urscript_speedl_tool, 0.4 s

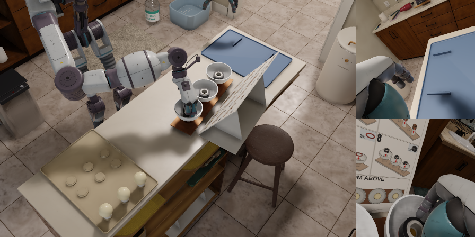R 47 1175 1005, 0 100 1, 30 1 -95, 37, tips 22 19 153, 21 98 155, 9 55 92. L 223 1072 1639, 0 100 0, -99 0 14, 119, tips 22 22 148, 30 -138 149, 6 -138 150. Camera 1267, 0 78 63, 100 0 0

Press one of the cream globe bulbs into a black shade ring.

speedl(in_tool([-0.049, 0.021, -0.157, 0.00, 0.00, -0.01]), a=5) # right
rq_move(194) # right
set_thumb([-0.002, 0.027, -0.004]) # right
set_index([0.005, -0.025, -0.002]) # right
set_middle([0.000, 0.000, -0.004]) # right
speedl(in_tool([0.000, 0.000, 0.000, 0.00, 0.00, 0.00]), a=5) # left
rq_move(0) # left
set_thumb([0.000, 0.000, 0.000]) # left
set_index([0.000, 0.000, 0.000]) # left
set_middle([0.000, 0.000, 0.000]) # left
